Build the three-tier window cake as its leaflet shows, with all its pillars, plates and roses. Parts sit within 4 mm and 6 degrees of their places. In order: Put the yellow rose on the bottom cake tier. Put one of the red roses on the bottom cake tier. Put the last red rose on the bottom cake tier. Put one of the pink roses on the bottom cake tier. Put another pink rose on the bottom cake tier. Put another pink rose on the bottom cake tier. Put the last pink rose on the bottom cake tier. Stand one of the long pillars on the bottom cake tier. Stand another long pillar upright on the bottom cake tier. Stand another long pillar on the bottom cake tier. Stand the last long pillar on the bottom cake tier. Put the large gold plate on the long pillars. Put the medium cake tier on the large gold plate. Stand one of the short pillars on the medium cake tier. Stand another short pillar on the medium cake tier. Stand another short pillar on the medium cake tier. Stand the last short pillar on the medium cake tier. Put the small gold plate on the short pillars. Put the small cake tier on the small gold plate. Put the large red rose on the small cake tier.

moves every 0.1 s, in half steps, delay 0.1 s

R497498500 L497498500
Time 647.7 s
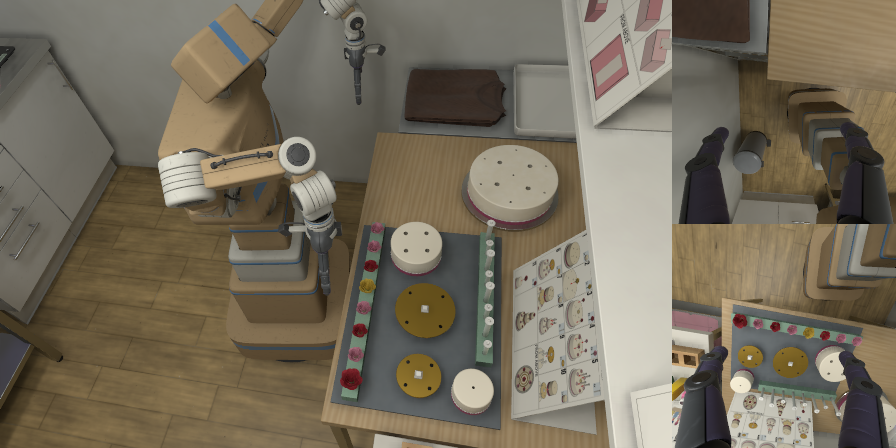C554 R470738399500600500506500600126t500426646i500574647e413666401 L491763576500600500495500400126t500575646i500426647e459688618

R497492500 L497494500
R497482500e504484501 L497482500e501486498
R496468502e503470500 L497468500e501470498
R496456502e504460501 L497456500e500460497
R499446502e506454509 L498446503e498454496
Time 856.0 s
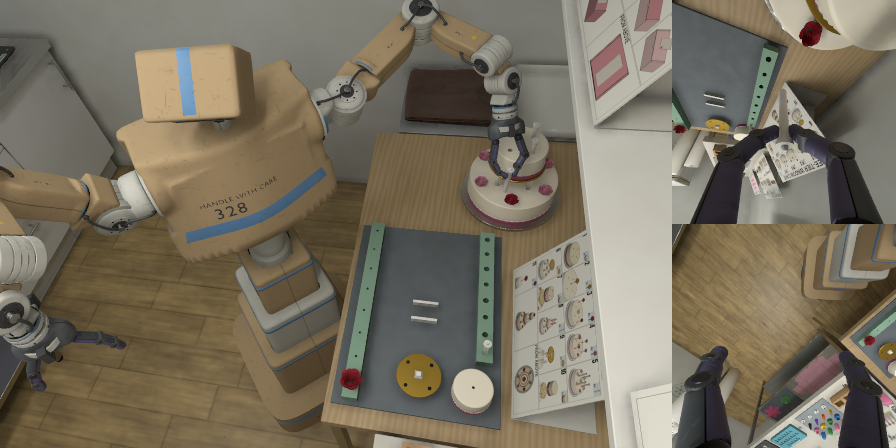C554 R361707333500600500588500548126t500426646i500574647e333636381 L587755474512585448597500523006t500512646i500489646e530682535

L525454599500482500500
L524456598500482500500
L524458601502482501500
L525458599500482500500
L524470598501484498500
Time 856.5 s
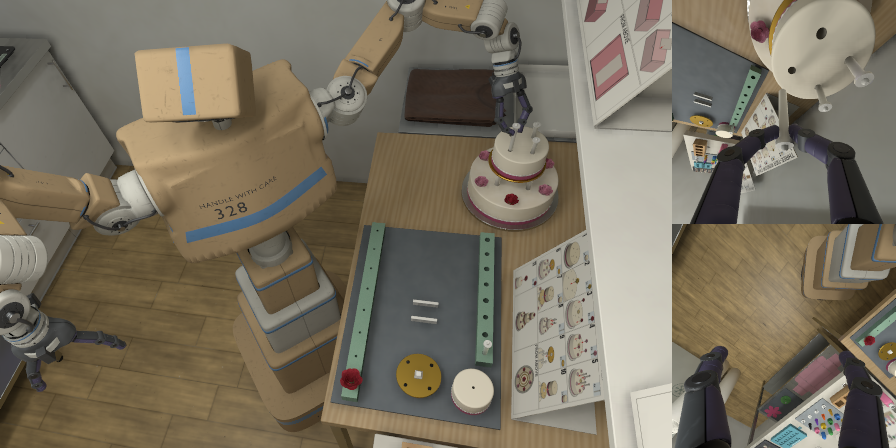C554 R361707333500600500588500548126t500426646i500574647e333636381 L595744501520585451592501539006t500512646i500489646e524674537

L520490590501486498500
L515508566
L510526537500496500500
L502526514
L498512503
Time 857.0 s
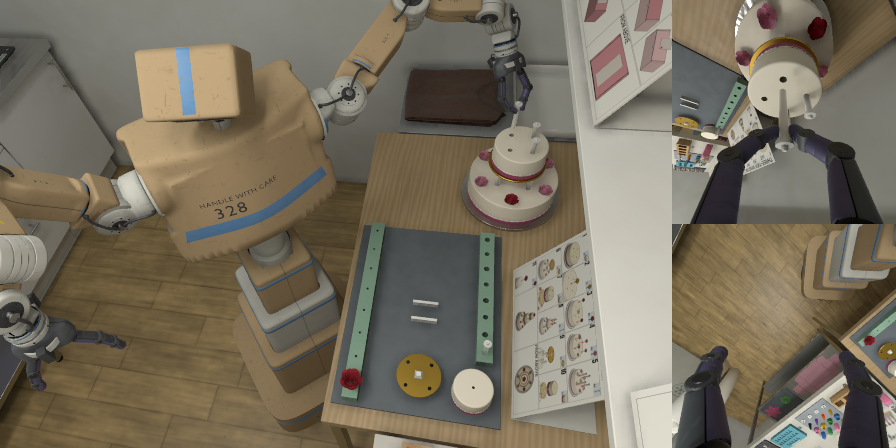C554 R361707333500600500588500548126t500426646i500574647e333636381 L599747516523585452589501545006t500512646i500489646e526676536

hold
hold
hold
hold
L498508499503500500500
L497518498
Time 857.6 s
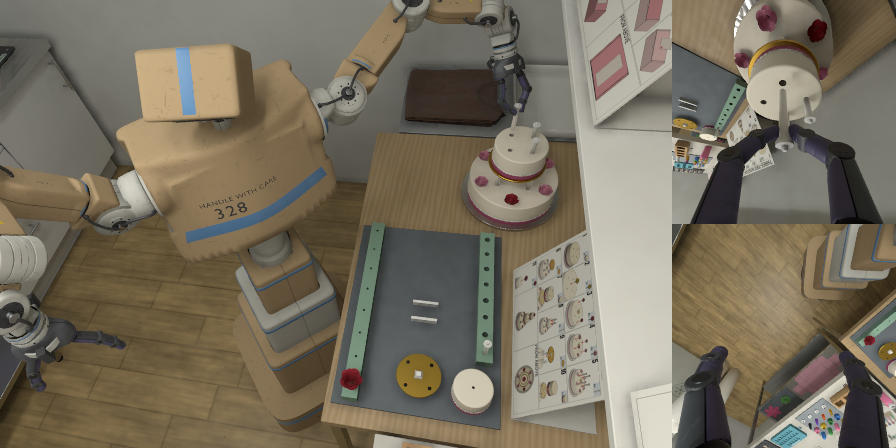C554 R361707333500600500588500548126t500426646i500574647e333636381 L599748516524585453589500545006t500512646i500489646e526676537

L497520498501500498500t500489495i500515494
L496518499
L496518499
L497520500
L499526502
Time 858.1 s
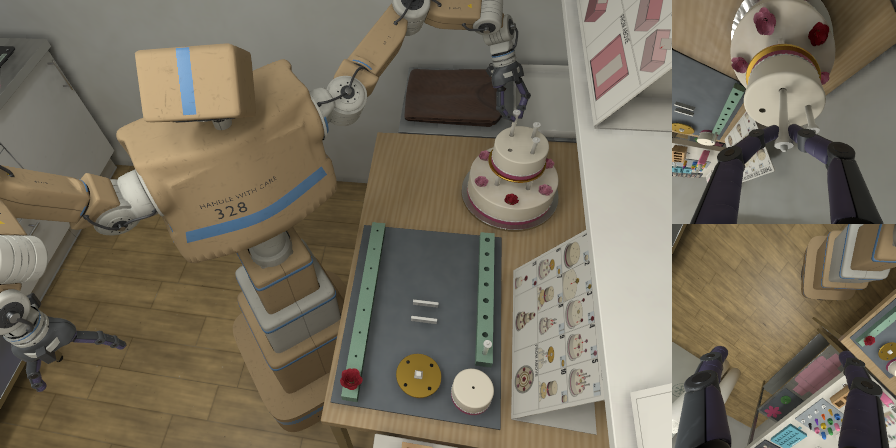C554 R361707333500600500588500548126t500426646i500574647e333636381 L599754515524585454589499545006t500511645i500489646e526680538

L496532502
L496532502
L497526500
L497514500
hold
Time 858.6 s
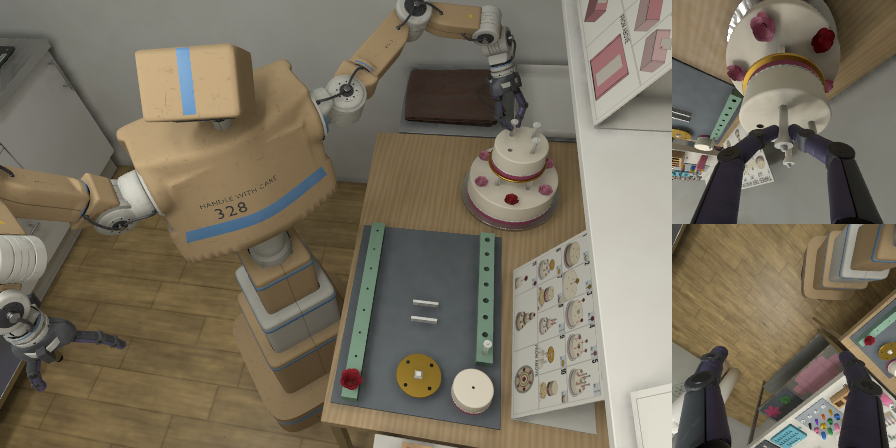C554 R361707333500600500588500548126t500426646i500574647e333636381 L599762515524585453589499545006t500511645i500489646e527684538

hold
hold
Lt500493497i500512495
Lt500497499i500504499
L496496502t500501500i500499500
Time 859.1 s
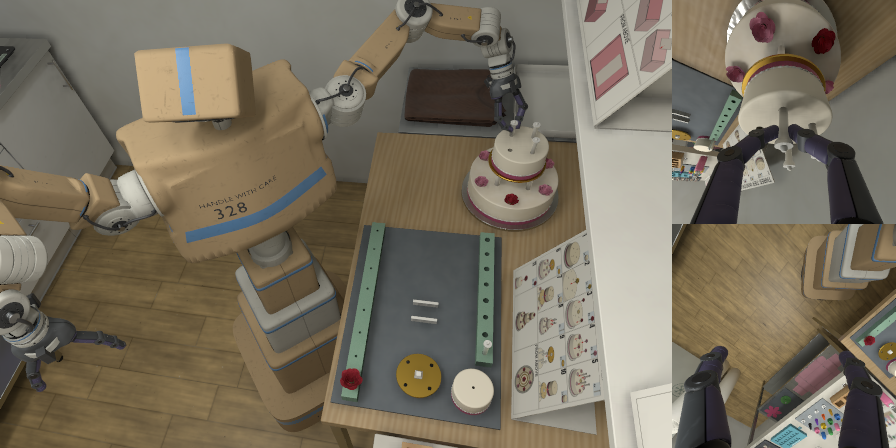C554 R361707333500600500588500548126t500426646i500574647e333636381 L599763515524585454589499545006t500512645i500489646e527684538

Lt500503500i500497500
Lt500505500i500495500
L497494500t500517500i500483500
L498474499t500515500i500485500
L498454499
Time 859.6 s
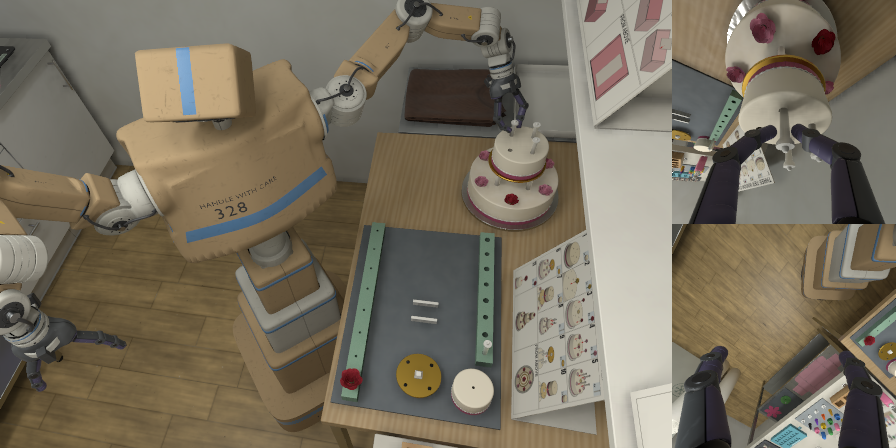C554 R361707333500600500588500548126t500426646i500574647e333636381 L599762516524585454589499545030t500524646i500478647e527683538

L496440492i500496500
L497438478500502500500
L499456449500504500500e502488494
L500482417498508499500
L500504400497510500500
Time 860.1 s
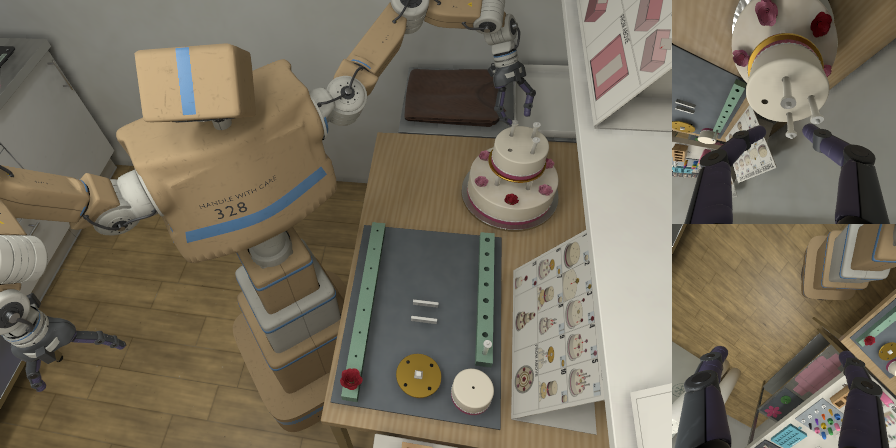C554 R361707333500600500588500548126t500426646i500574647e334636381 L599749508524585454590499544042t500530646i500471646e526678537

L498520393499512502500
L495528394500512500500
L494528395498512499500
L491528398498510499500
L489528399500510500500
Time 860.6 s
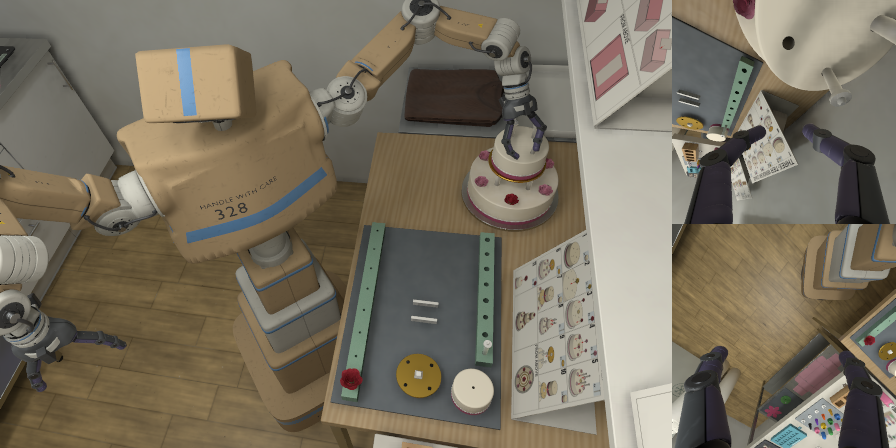C554 R361707333500600500588500548126t500426646i500574647e334636382 L599756479518585451594500534042t500530646i500471646e535684531

L485530396500512500500
L483530397500512500500
L480530397498512499500
L475530396498512499500
L473530397498512499500
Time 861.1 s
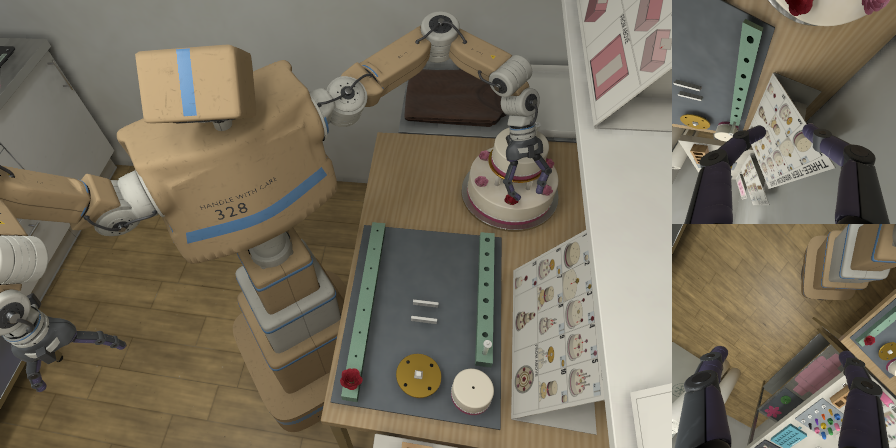C554 R361707333500600500588500548126t500426646i500574647e333636382 L595765450512585449597500523042t500530646i500471646e546692519

L472530401500510500500
L468530403500510500500
L465530404500512500500
L464530405498512499500
L461530403498510499500
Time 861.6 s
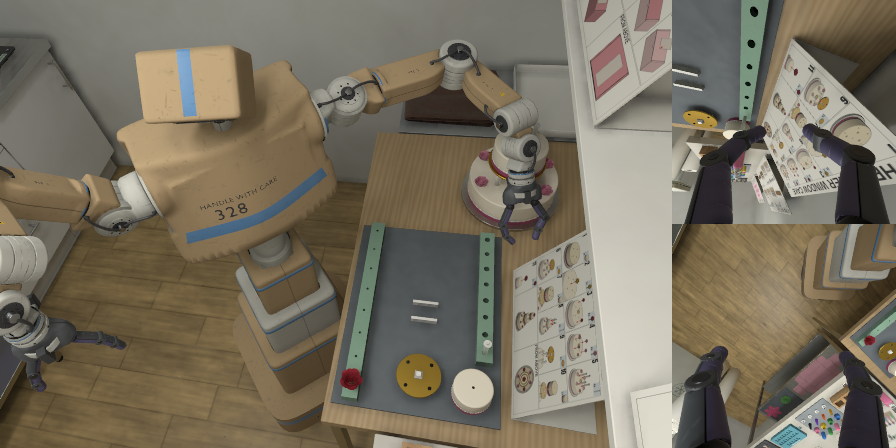C554 R361707333500600500588500548126t500426646i500574647e333636382 L586776420506585448599500511042t500530646i500471646e553702502

L457528405500510500500e514528425
L454528405500512500500e509526422
L451528405498512499500
L449530409498510499500
L446530409500510500500
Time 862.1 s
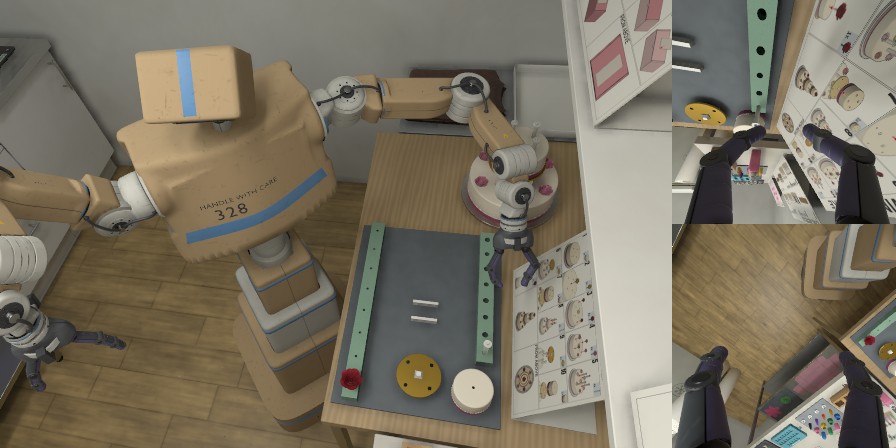C554 R361707333500600500588500548126t500426646i500574647e333636382 L575784397500585447600501502042t500530646i500471646e555710481

L446534412500512500500
L450538417498510499500
L455540426498506499500
L469540452
L483536480501502498500
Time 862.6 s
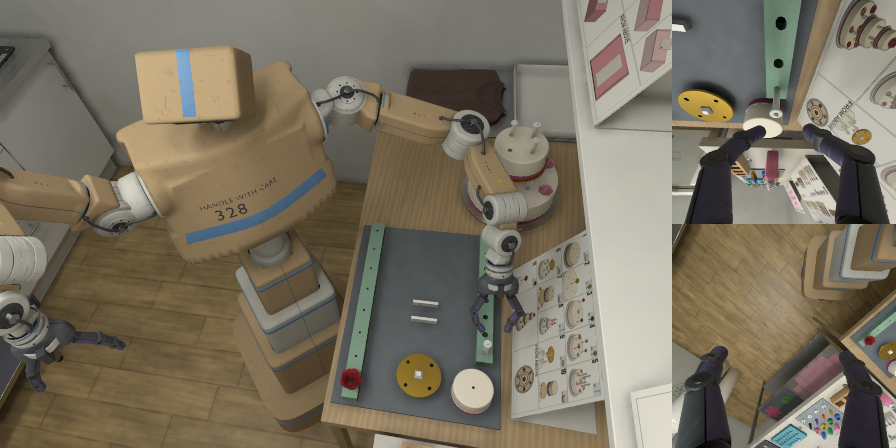C554 R361707332500600500588500548126t500426646i500574647e333636382 L562795374495585447600501493042t500530646i500471646e551718460

L495520496
hold
hold
hold
hold
L496514502t500496500i500505500
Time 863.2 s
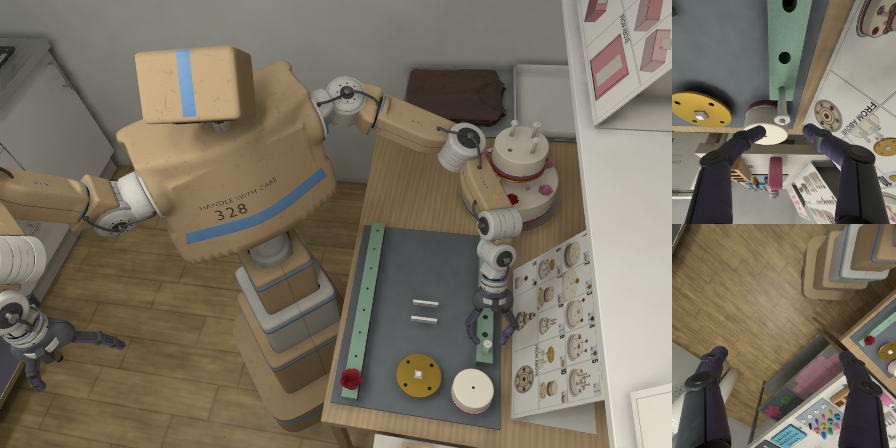C554 R361707333500600500588500548126t500426646i500574647e333636382 L562799372496585448600500493042t500530646i500471646e550720459

L496530502
L496534502t500496500i500505500
L496532502t500496500i500505500
L498518503t500496500i500505500
L498504503t500496500i500505500
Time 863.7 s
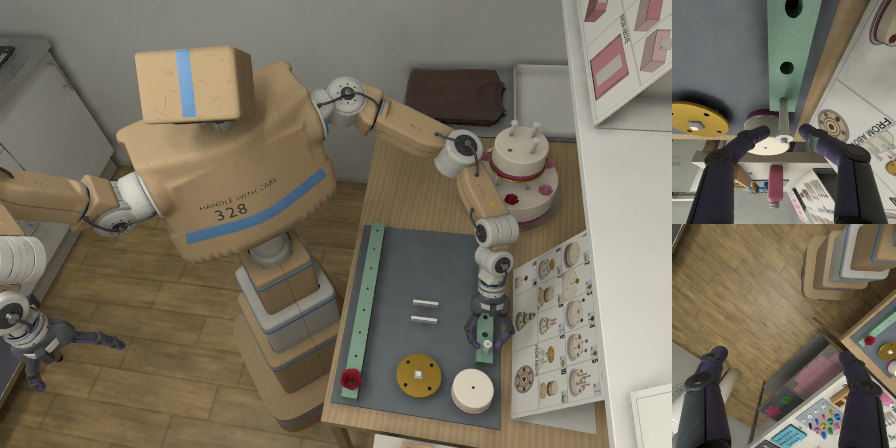C554 R361707333500600500588500548126t500426646i500574647e333636382 L561807372496585448600501492028t500523646i500478646e547724457

Lt500496500i500505500
Lt500496500i500505500
Lt500496500i500505500
Lt500496500i500505500
Lt500496500i500505500
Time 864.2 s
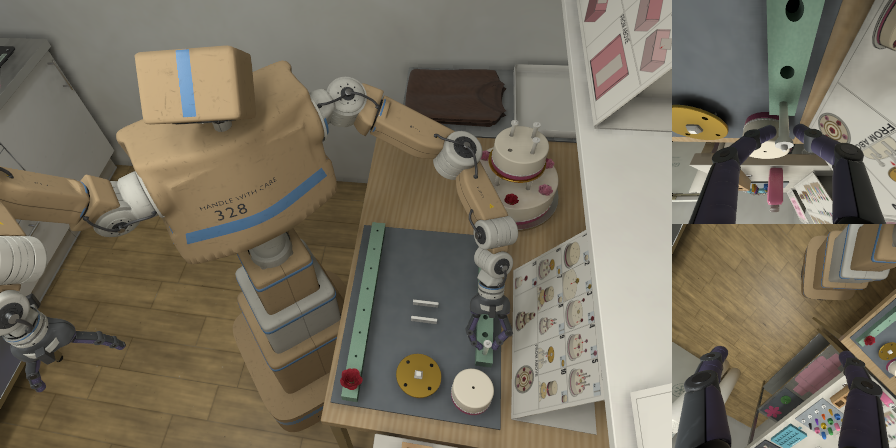C554 R361707333500600500588500548126t500426646i500574647e333636382 L561807372496585448600500493016t500518646i500485646e547724457

Lt500496500i500505500
Lt500496500i500505500
Lt500499500i500502499
Lt500496498i500508496
Lt500492496i500513493
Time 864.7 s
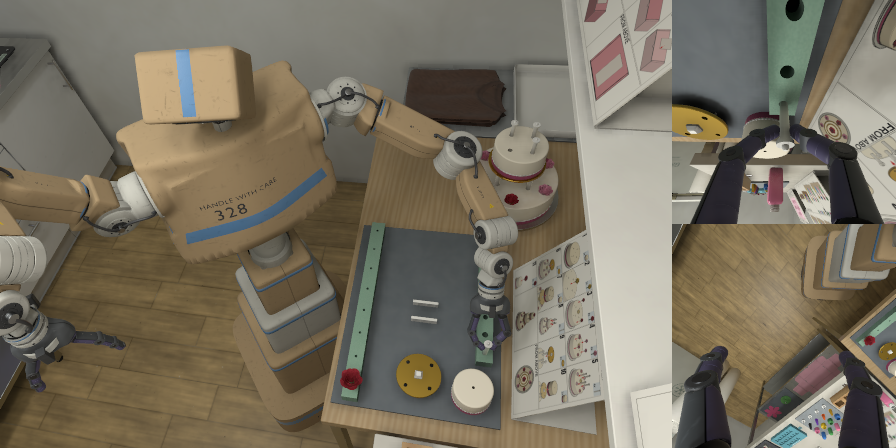C554 R361707333500600500588500548126t500426646i500574647e333636382 L561807372496585448600500493009t500514646i500489647e547724457

Lt500490496i500515493
hold
hold
L499494502
L499478502
L499456502
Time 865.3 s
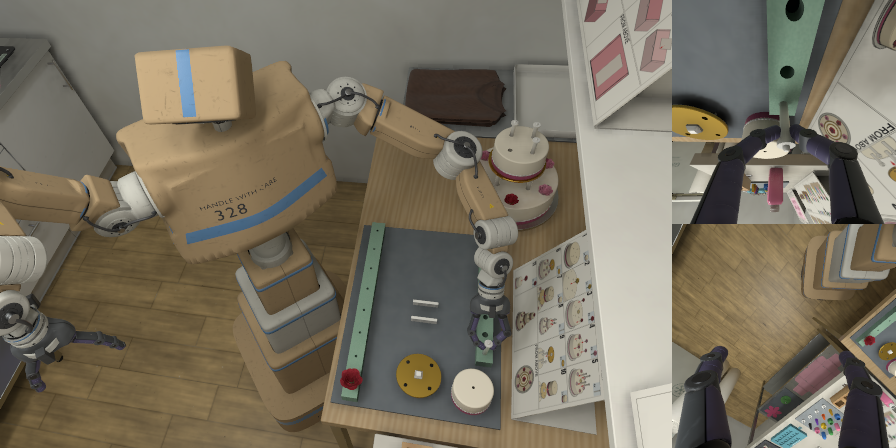C554 R361707333500600500588500548126t500426646i500574647e333636382 L561806372496585448600500493007t500513645i500490646e548723457

L500438507
L502424514
L507422538500496500500
L515422564499494502500
L521434586499492502500
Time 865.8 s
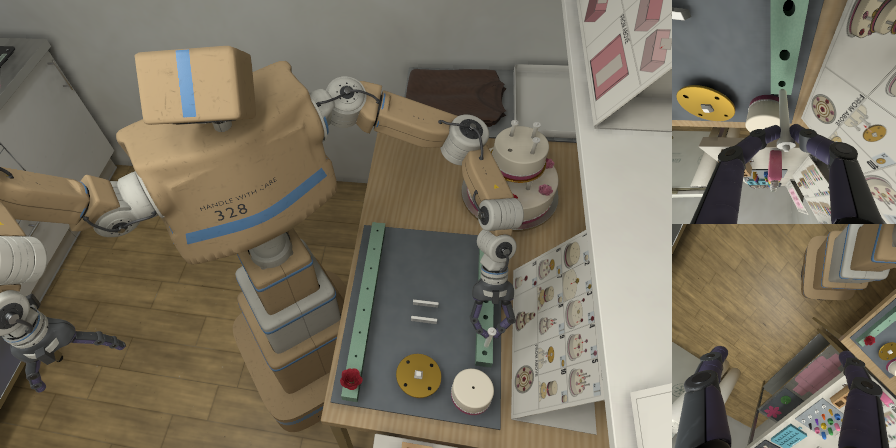C554 R361707332500600500588500548126t500426646i500574647e333636382 L562789378498585447600500495007t500513645i500490646e554714469

L523448595500492500500
L526456602502490501500
L525460604500490503500
L525462604500490503500
L525462604502490501500
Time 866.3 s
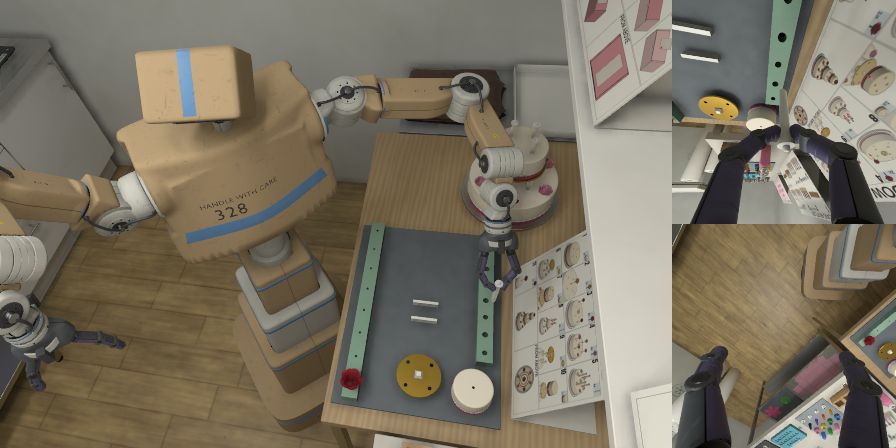C554 R361707333500600500588500548126t500426646i500574647e333636382 L569776404502585447600500504006t500513645i500490646e555704495

L524462601500492500500
L524460601500492500500
L526460605502490501500
L524462601500490503500
L523462602499490502500e458468566
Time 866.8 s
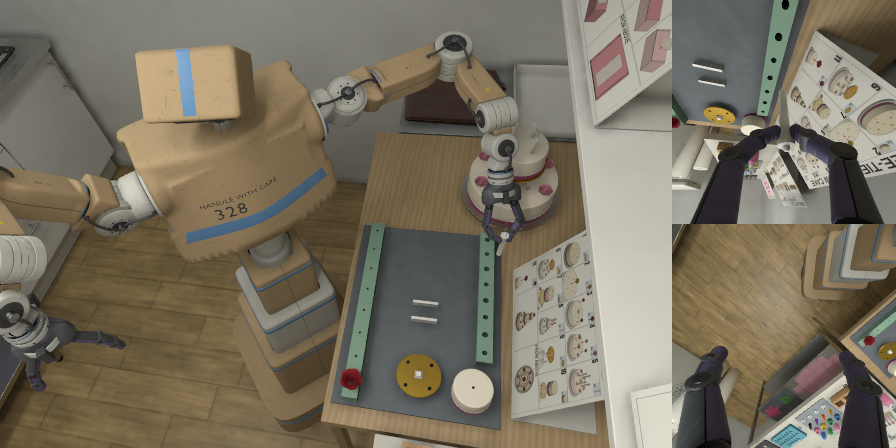C554 R361707333500600500588500548126t500426646i500574647e333636382 L577766431507585448599500513006t500513645i500490646e546692518

L523462602500490500500e455472559
L523462600500492500500e456472552
L524462601502492501500
L524460601500490500500t500490496i500513495
L524460601500490500500
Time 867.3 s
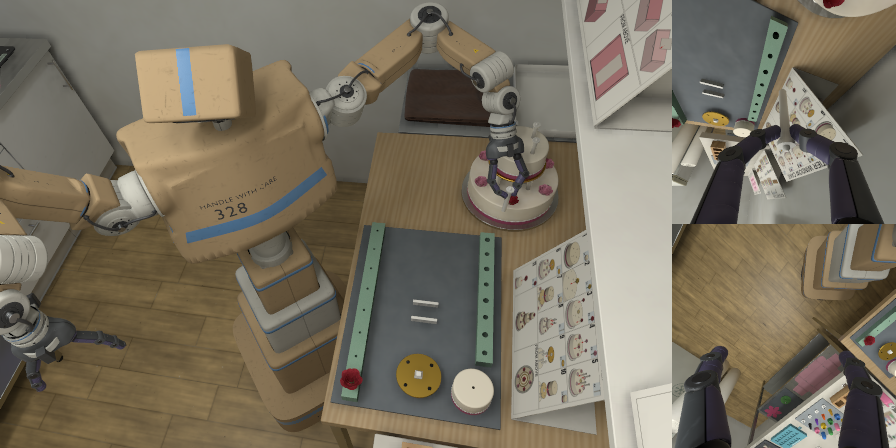C554 R361707333500600500588500548126t500426646i500574647e333636382 L584756459511585448597500522006t500513645i500490646e534684532

L523460602500490500500
L523462600502490501500
L524462601502490501500
L524464601501490498500
L522474597501492498500
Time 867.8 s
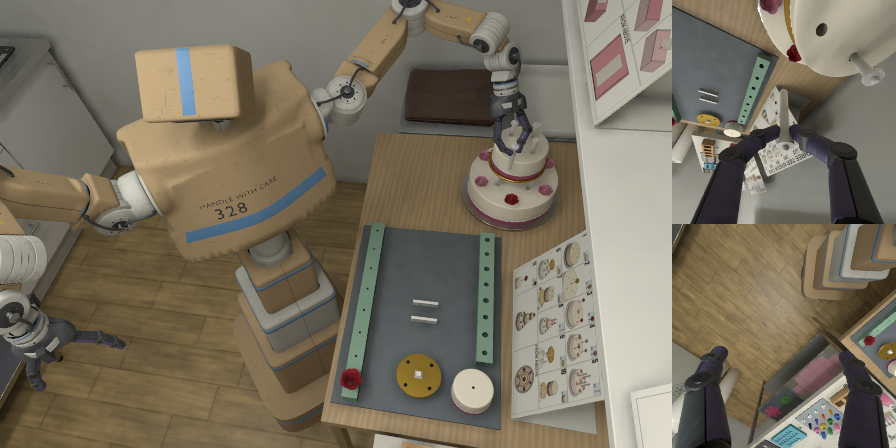C554 R361707333500600500588500548126t500426646i500574647e333636381 L591747486516585450595501531006t500513645i500490646e525677537

L519486587500494500500
L512502557
L504516528
L500514510
L498504503
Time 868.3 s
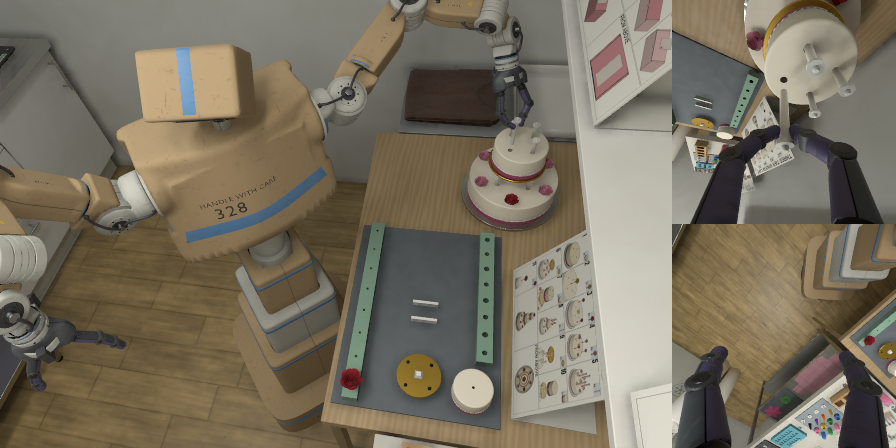C554 R361707333500600500588500548126t500426646i500574647e334636381 L595747502518585450594501535006t500513645i500490646e525676537

hold
hold
hold
hold
L497508498501500498500
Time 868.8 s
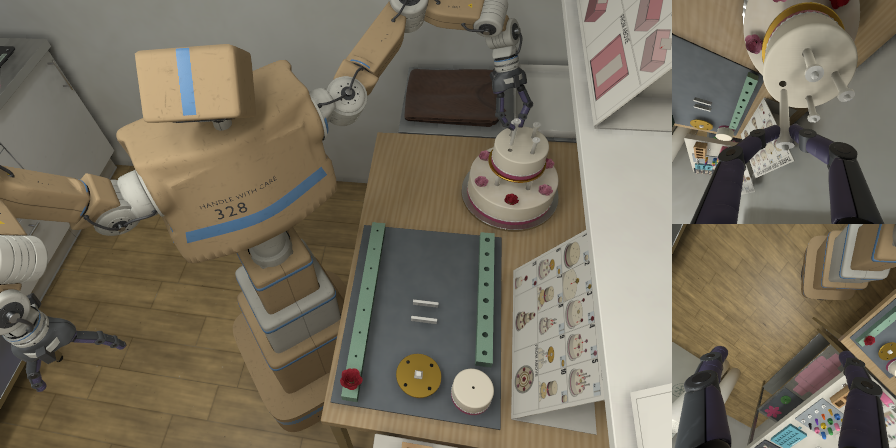C554 R361707333500600500588500548126t500426646i500574647e334636381 L595748502518585451594500535006t500513645i500490646e525676537

L496518495
L495520496
L496518499
L497516500
L496520502
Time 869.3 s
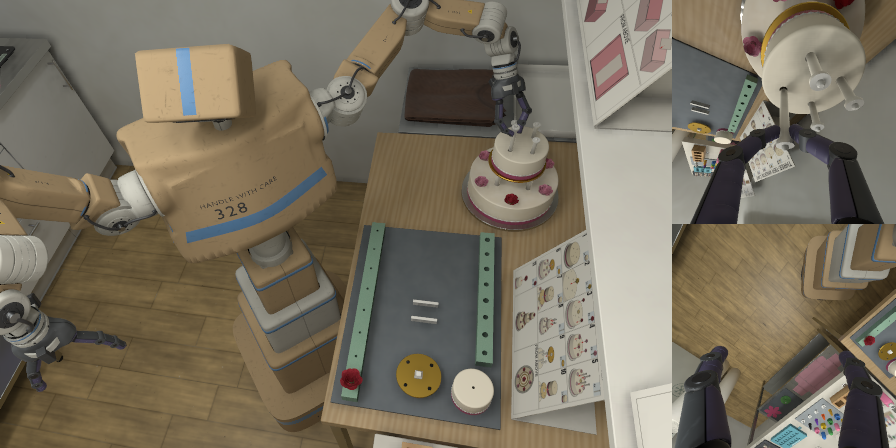C554 R361707333500600500588500548126t500426646i500574647e334636381 L595753501518585451594500535007t500513645i500490646e526679537

L496526502
L496532502
L497532500
L497526500
L496514502
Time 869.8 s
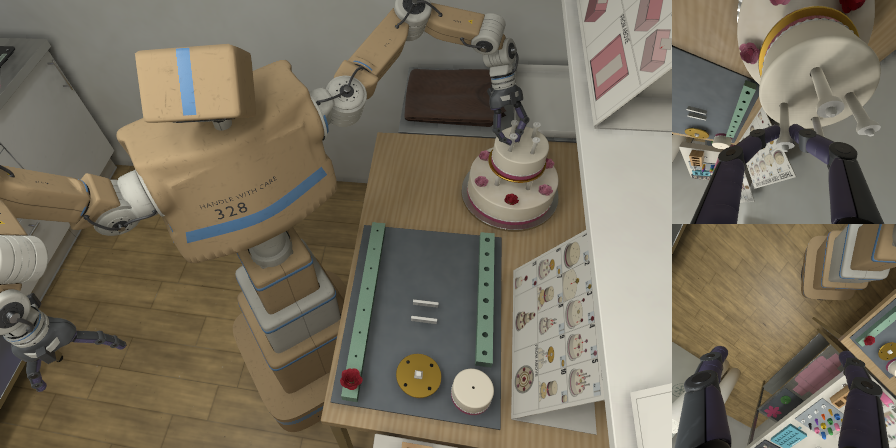C554 R361707333500600500588500548126t500426646i500574647e334636381 L595762501518585451594500535006t500513645i500490646e527683538

hold
hold
hold
L499498502t500493497i500511496
L499496502t500498499i500504499
